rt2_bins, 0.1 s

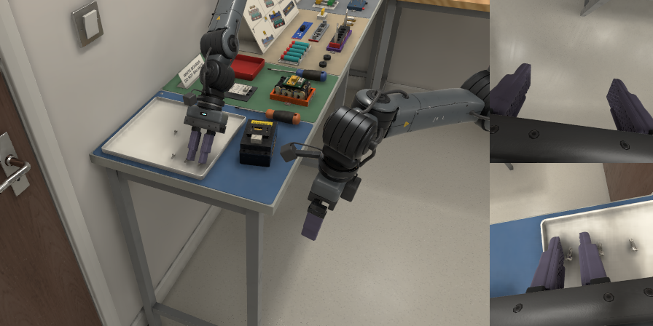R 564 -230 29, 54 35 -77, 54 -84 0, 22. L 500 146 109, 5 -14 -99, -89 -46 2, 94. Base. Camera 954 566 742, -43 -64 -64, -82 57 -1

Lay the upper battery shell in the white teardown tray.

0 127 128 139 128 128 130 195 128 128 128 128 128 128 0 128 128 128
